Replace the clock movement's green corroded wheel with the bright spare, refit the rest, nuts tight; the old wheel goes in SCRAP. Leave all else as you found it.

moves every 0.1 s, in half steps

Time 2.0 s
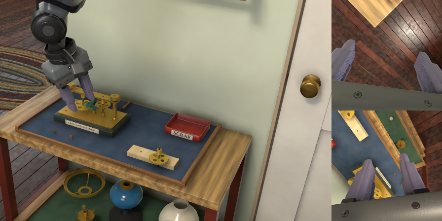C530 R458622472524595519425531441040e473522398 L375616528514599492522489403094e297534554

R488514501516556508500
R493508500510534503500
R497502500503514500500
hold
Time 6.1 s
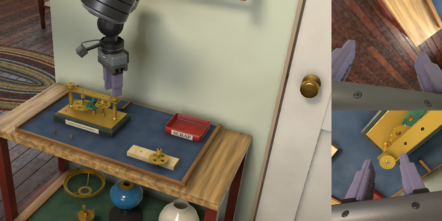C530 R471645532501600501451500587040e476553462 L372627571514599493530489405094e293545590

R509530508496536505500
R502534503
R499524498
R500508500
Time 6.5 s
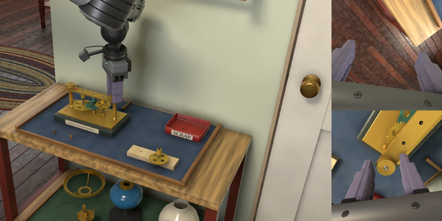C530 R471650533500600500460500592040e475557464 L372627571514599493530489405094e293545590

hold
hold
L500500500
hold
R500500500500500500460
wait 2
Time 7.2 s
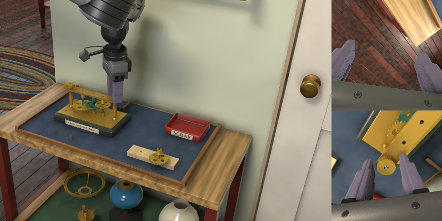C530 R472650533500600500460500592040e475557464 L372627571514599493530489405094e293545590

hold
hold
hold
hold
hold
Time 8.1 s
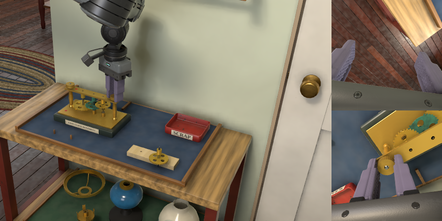C530 R472650533500600500422500563025e475556464 L372627571514599493530489405094e293545590

R500500500500382500500
R500500500500382500500e508484507
R500500500500382500500
R500500500500382500500
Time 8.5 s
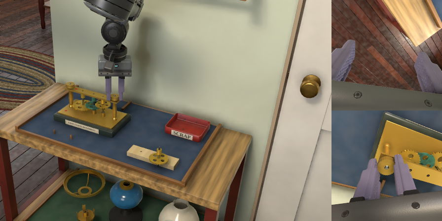C530 R471650533500600500402500479025e477553465 L372628571514599493530489405094e293546590

R500500500500382500500
R500500500500380500500
R500500500500380500500
R501500502500382500500
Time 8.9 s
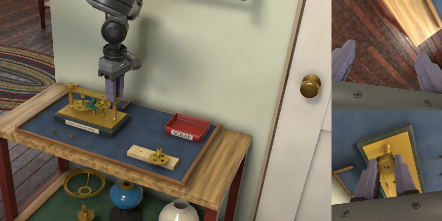C530 R471650533500600500456500410025e477551466 L372627571514599493530489405094e293546590

R501500502500382500500
R501500502500382500500
R501500502500380500500
R501500502500382500500
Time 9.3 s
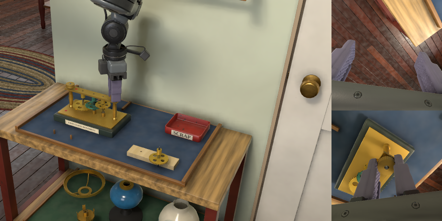C530 R471650533500600500543500410025e478550467 L372627571514599493530489405094e293546590

R501500502500382500500
R501500502500380500500
R501500502500380500500
R501500502500382500500
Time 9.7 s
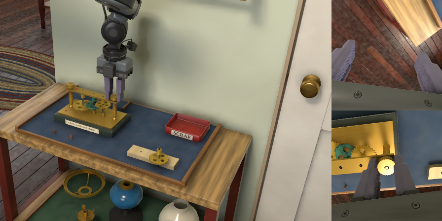C530 R471650533500600500597500477025e478548468 L372627571514599493530489405094e293546590

R501500502501382502500
R501500502501382502500
R500500503500408500500e503488508
R500500503500456500500
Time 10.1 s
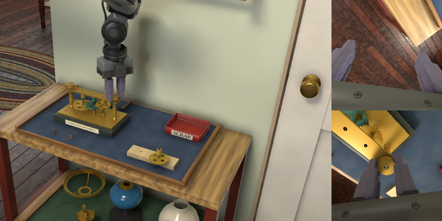C530 R472650533500600500583500555025e479546468 L372627571514599493530489405094e293545590

R500500503500488500500
hold
hold
R501500502500502500510
R500500503500502500509
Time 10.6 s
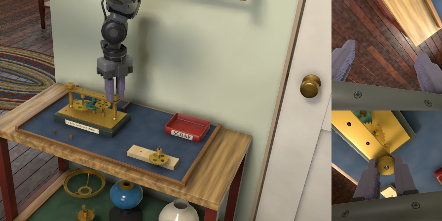C530 R472650533500600500580500560025e479546469 L372627571514599493530489405094e293545590

hold
hold
hold
R500500497
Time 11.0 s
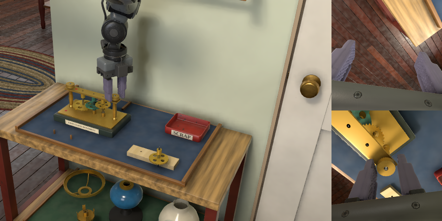C530 R472650533500600500581500559034e479546469 L372627571514599493530489405094e293545590

R500500497500526500500
R500500500500574500500
R500500500500608500500
R499500498500618500500
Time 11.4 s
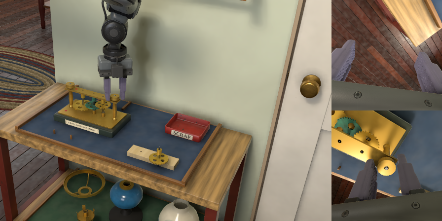C530 R472650533500600500599500515034e479547468 L372627571514599493530489405094e293545590

R499500498500618500500
R500500500500618500500
R500500500500618500500
R500500500500618500500
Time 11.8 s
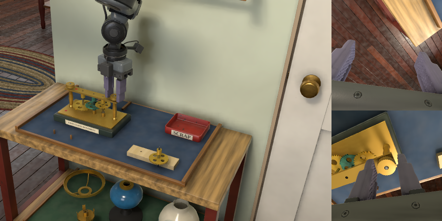C530 R472650533500600500581500441034e478549467 L372627571514599493530489405094e293545590

R500502500500618500500
R500500500500620500500
R500500500500618500500
R500500500500618500500
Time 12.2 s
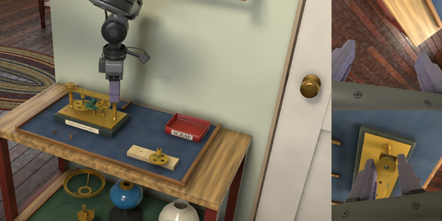C530 R472650533500600500504500400034e477551466 L372627571514599493530489405094e293545590

R500500500500618500500
R500500500500618500500e499504498
R500500500500618500500
R500500500500618500500
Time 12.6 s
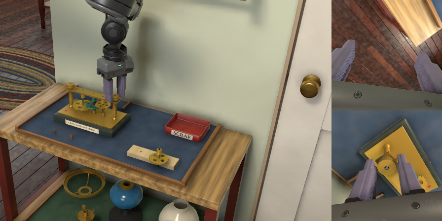C530 R472650533500600500425500434034e477552466 L372628571514599493530489405094e293546590

R499500498500620500500
R500500500500620500500
R500500500500618500500
R500500500500618500500
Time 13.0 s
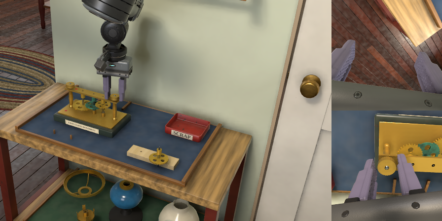C530 R471650533500600500404500528034e476555465 L372627571514599493530489405094e293546590

R500500500500618500500
R500500500500618500500
R500500500500592500500
R500500500500544500500
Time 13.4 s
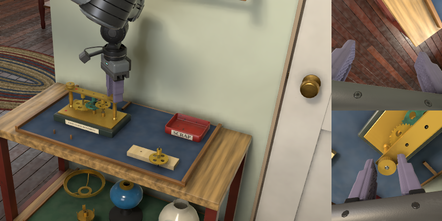C530 R471650533500600500455500589034e475557464 L372627571514599493530489405094e293546590

hold
hold
R500500500500500500466
hold
hold
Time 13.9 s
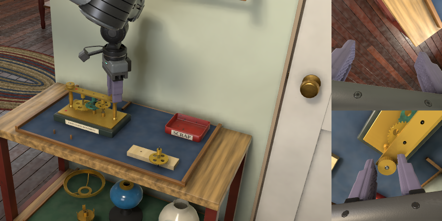C530 R472650533500600500460500592034e475557464 L372627571514599493530489405094e293546590

hold
hold
hold
R500500500500492500500
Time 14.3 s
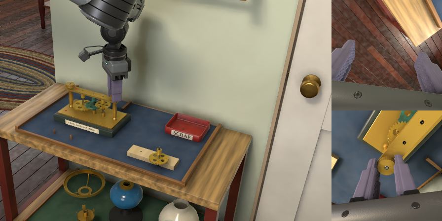C530 R472650533500600500459500591026e475557464 L372627571514599493530489405094e293546590

R500500500500450500500e505488504
R500500500500406500500
R500500500498386501500
R500500500498382501500
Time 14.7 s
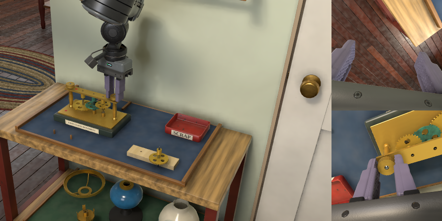C530 R472650533500600500410500544026e476555465 L372627571514599493530489405094e293545590

R500500500500382500500
R500500500500382500500
R500500500500380500500
R500500500500380500500
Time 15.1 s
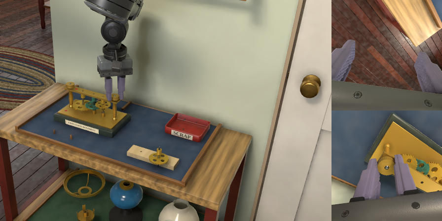C530 R472650533500600500410500457026e477553466 L372627571514599493530489405094e293545590

R500500500500382500500
R500500500500382500500
R500500500500382500500
R500500500500382500500
